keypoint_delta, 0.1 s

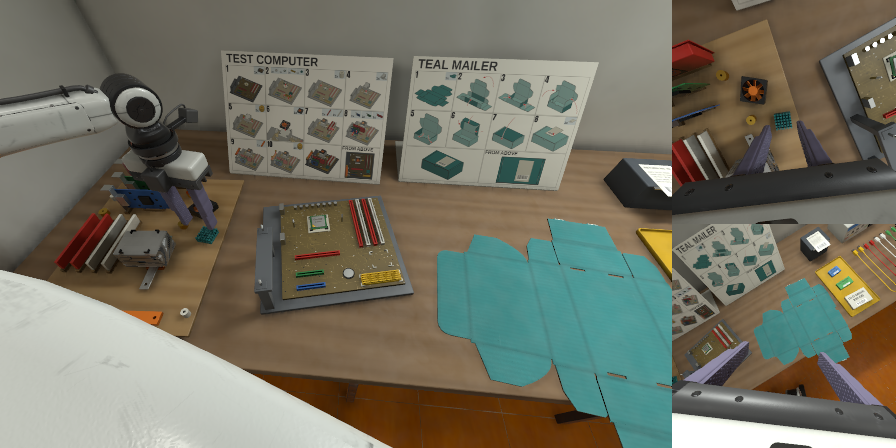R 320 142 110, 14 91 40, 71 19 -68, 128. L -292 460 396, 0 100 0, 98 0 -21, 48. Base. Camera 531, 0 77 64, 100 0 0

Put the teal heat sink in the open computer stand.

R500500500 L499516500500500500500500500
